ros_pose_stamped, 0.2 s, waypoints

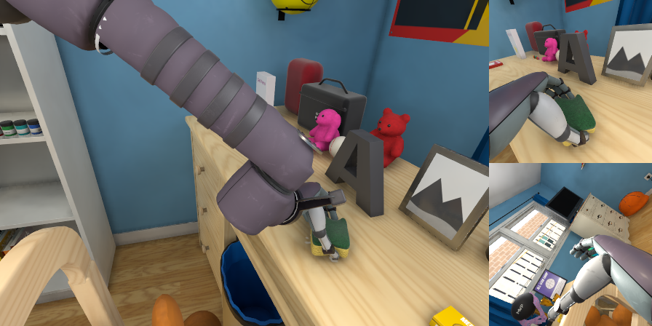R 540 28 995, 55 82 15, 83 -56 1, 114, tips 15 -24 137, 21 109 141, 4 109 141, -13 110 136, -28 111 118. L 657 629 781, 47 30 -83, 31 -94 -17, 70, tips 18 3 140, 21 -82 141, 4 -83 141, -12 -88 136, -28 -77 121. Camera 702 207 1146, -43 76 -49, 86 50 2
right_pose: {position: {x: 0.5403, y: 0.0278, z: 0.9948}, orientation: {x: -0.573, y: -0.308, z: -0.671, w: 0.355}}
right_gripper: {position: 0.1142}
right_thumb: {thumb_x: 0.0151, thumb_y: -0.0244, thumb_z: 0.1374}
right_index: {index_x: 0.0211, index_y: 0.1092, index_z: 0.1406}
right_middle: {middle_x: 0.0039, middle_y: 0.1095, middle_z: 0.1405}
right_ring: {ring_x: -0.0126, ring_y: 0.1100, ring_z: 0.1359}
right_little: {little_x: -0.0281, little_y: 0.1111, little_z: 0.1181}
left_pose: {position: {x: 0.6575, y: 0.6293, z: 0.7812}, orientation: {x: -0.948, y: -0.127, z: -0.266, w: 0.123}}
left_gripper: {position: 0.0705}
left_thumb: {thumb_x: 0.0177, thumb_y: 0.0033, thumb_z: 0.1400}
left_index: {index_x: 0.0214, index_y: -0.0816, index_z: 0.1406}
left_middle: {middle_x: 0.0040, middle_y: -0.0827, middle_z: 0.1409}
left_ring: {ring_x: -0.0123, ring_y: -0.0879, ring_z: 0.1363}
left_little: {little_x: -0.0276, little_y: -0.0772, little_z: 0.1209}

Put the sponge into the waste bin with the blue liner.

right_pose: {position: {x: 0.5405, y: 0.0275, z: 0.9947}, orientation: {x: -0.573, y: -0.308, z: -0.672, w: 0.355}}
left_pose: {position: {x: 0.6793, y: 0.6256, z: 0.7788}, orientation: {x: -0.948, y: -0.126, z: -0.264, w: 0.123}}
left_gripper: {position: 0.0558}
left_thumb: {thumb_x: 0.0149, thumb_y: 0.0013, thumb_z: 0.1400}
left_index: {index_x: 0.0212, index_y: -0.0787, index_z: 0.1396}
left_middle: {middle_x: 0.0040, middle_y: -0.0804, middle_z: 0.1402}
left_ring: {ring_x: -0.0123, ring_y: -0.0872, ring_z: 0.1363}
left_little: {little_x: -0.0277, little_y: -0.0779, little_z: 0.1209}
